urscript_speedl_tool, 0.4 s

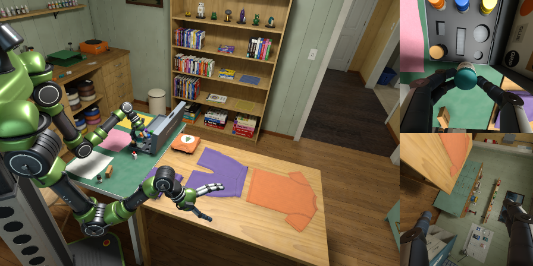R 103 774 602, 94 31 15, 24 -89 39, 126, tips 0 -75 146, 12 74 147, -12 74 147. L -342 976 1243, 0 100 0, 94 0 -33, 33, tips 0 25 145, 12 -25 147, -12 -24 146. Base. Camera 1895, 3 58 81, 100 -6 0

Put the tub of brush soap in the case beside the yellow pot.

speedl(in_tool([0.001, 0.000, 0.000, 0.00, 0.00, 0.00]), a=5) # right
rq_move(0) # right
set_thumb([0.000, 0.000, 0.000]) # right
set_index([0.000, 0.000, 0.000]) # right
set_middle([0.000, 0.000, 0.000]) # right
speedl(in_tool([0.131, 0.057, 0.020, 0.00, 0.00, 0.00]), a=5) # left
rq_move(219) # left
set_thumb([0.000, 0.000, 0.000]) # left
set_index([0.000, 0.000, 0.000]) # left
set_middle([0.000, 0.000, 0.000]) # left
set_base([0.000, 0.000, 0.000])
